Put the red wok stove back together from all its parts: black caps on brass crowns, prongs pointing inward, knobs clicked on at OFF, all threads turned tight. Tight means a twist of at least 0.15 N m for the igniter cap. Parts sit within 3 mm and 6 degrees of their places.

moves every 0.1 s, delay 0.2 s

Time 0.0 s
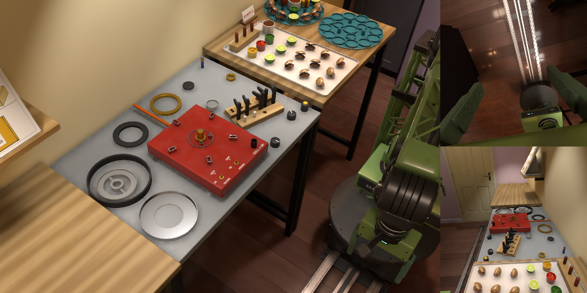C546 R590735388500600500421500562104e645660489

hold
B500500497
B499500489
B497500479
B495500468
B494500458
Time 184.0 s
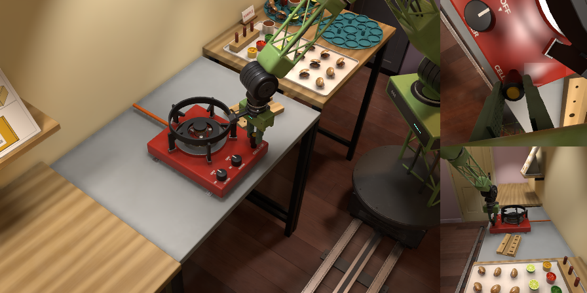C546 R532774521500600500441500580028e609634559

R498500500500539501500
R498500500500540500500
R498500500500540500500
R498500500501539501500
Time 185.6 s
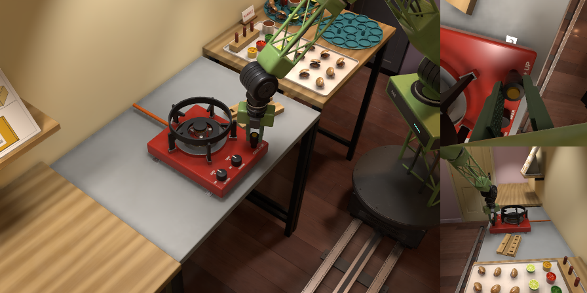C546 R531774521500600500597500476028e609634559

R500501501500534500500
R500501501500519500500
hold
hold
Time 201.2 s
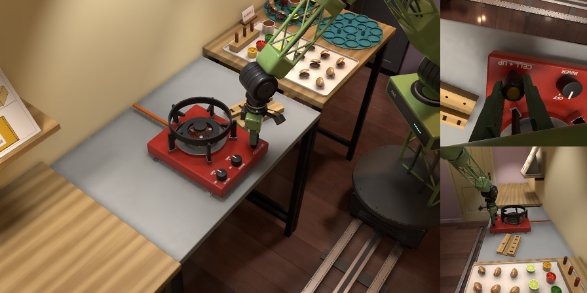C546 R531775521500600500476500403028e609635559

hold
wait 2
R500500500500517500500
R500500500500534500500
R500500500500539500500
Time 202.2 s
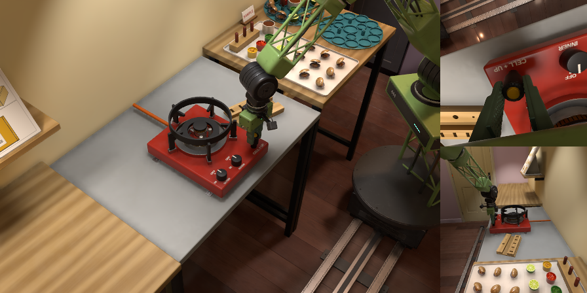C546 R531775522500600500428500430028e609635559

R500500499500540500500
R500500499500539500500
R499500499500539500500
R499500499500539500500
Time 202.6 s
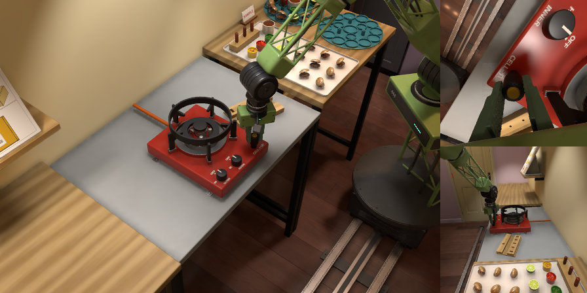C546 R531775522500600500401500484028e609635559

R499500499500539500500
R499500499500539500500
R499500499500539500500
R499501499500540500500
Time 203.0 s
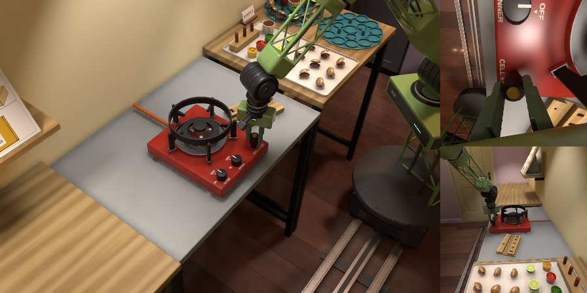C546 R532775522500600500410500543028e609635559

R499501499500540500500
R499501499500540500500
R499501500500541500500
R499501500500541500500
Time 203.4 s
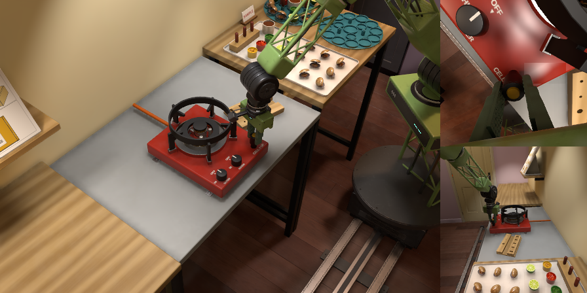C546 R532775521500600500450500586028e609635559

R500501500500540500500
R500501500500535500500
R500501500500521500500
hold
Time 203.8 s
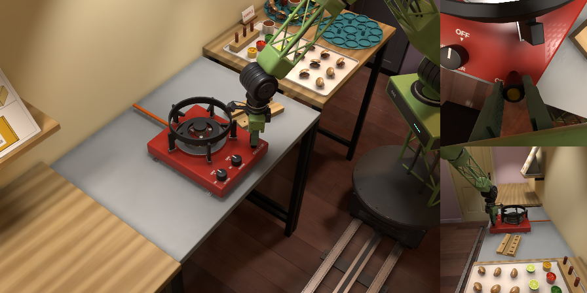C546 R531775521500600500508500600029e609635559

hold
R500501500500518500500
R500501500500534500500
R500501500500540500500
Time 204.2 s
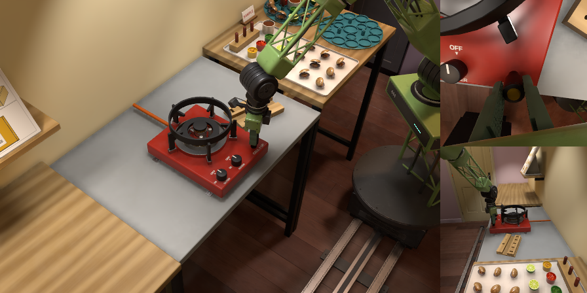C546 R531775521500600500525500597028e609635559

R500501500500540500500
R500500500500539500500
R500500499500527500500
R500500500500511500500
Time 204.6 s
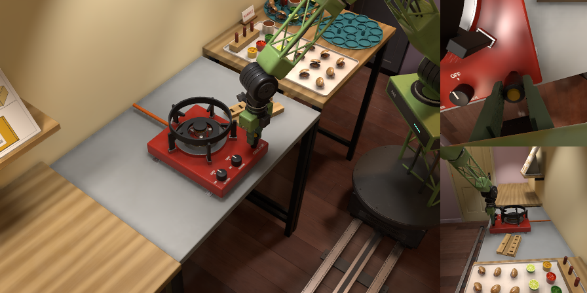C546 R531775522500600500572500570029e609635559

R499500500
hold
R499500500500501500513
hold
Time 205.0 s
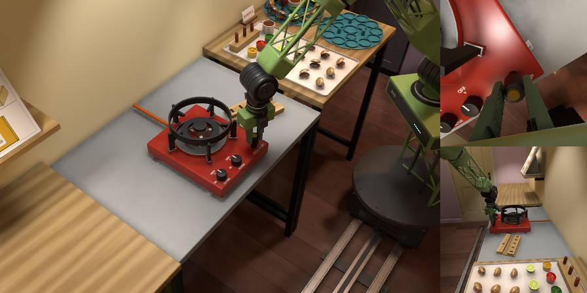C546 R531775521500600500586500551028e609635558

hold
hold
hold
hold
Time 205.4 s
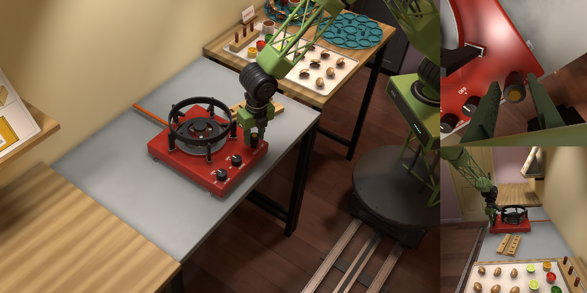C546 R531775521500600500587500550042e609635559

R501490500
R501478500500500500540
R502466501500500500540
R503459502500500500540
R512455506500500500540
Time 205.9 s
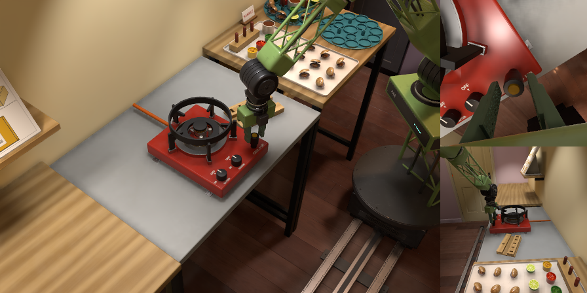C546 R532771522500600500587500550044e611633560

R522456510500500500536
R528461513
R528469514
R522479511
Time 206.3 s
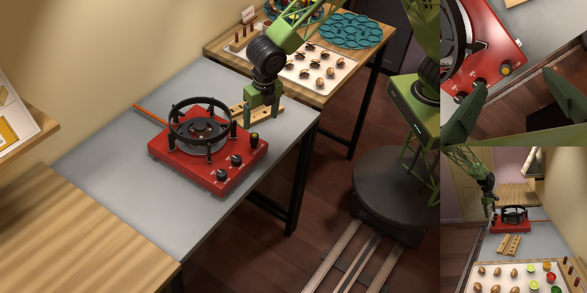C546 R537752524500600500587500550097e623623565

R514488507
R507496503
hold
hold
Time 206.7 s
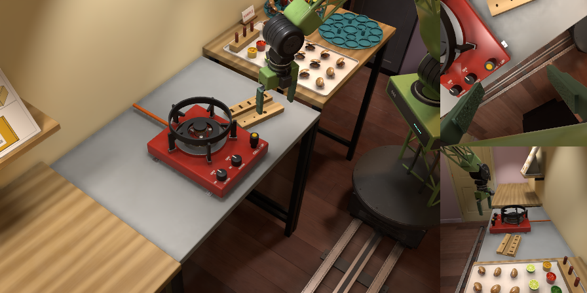C546 R547742529500600500587500550104e634615571

hold
hold
hold
hold
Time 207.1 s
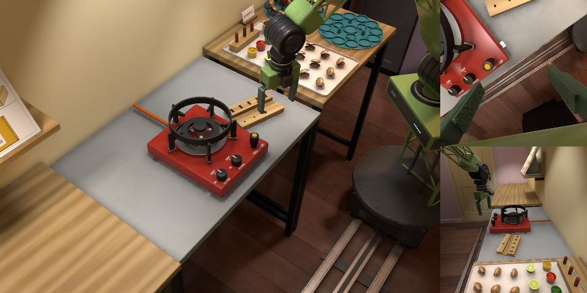C546 R547741529500600500587500550104e635615571

hold
hold
hold
hold
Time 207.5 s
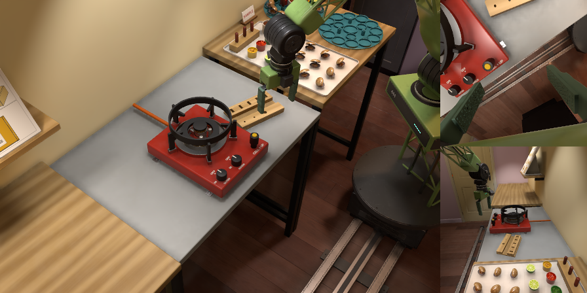C546 R547741529500600500587500550104e634615571

done
